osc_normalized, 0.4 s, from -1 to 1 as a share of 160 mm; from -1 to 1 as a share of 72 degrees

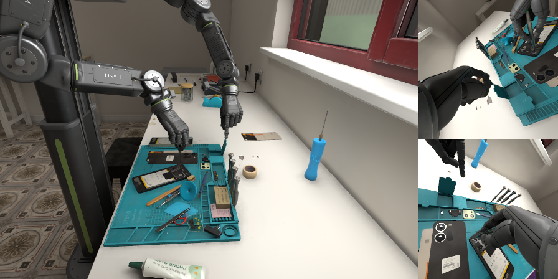R 278 -162 830, -1 6 -100, 76 -65 -4, 3, tips 12 32 104, 20 47 106, 5 48 105, -8 34 52, -18 34 47. L 434 -71 843, -6 0 -100, -13 99 1, 0, tips 28 -65 79, 24 -89 104, 5 -33 54, -8 -32 49, -18 -31 46. Base. Camera 324 -808 1180, 6 89 -45, 100 -6 2

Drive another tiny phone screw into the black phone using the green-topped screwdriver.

[0.004, 0.003, 0.012, 0.000, 0.000, 0.000, 1.00, 0.000, 0.000, 0.000, 0.000, 0.000, 0.000, 0.000, 0.000, 0.000, 0.000, 0.000, 0.000, 0.000, 0.000, 0.000, 0.000, 0.000, 0.000, 0.000, 0.000, 0.000, 1.00, 0.000, 0.000, 0.000, 0.000, 0.000, 0.000, 0.000, 0.000, 0.000, 0.000, 0.000, 0.000, 0.000, 0.000, 0.000, 0.000, 0.000, 0.000]
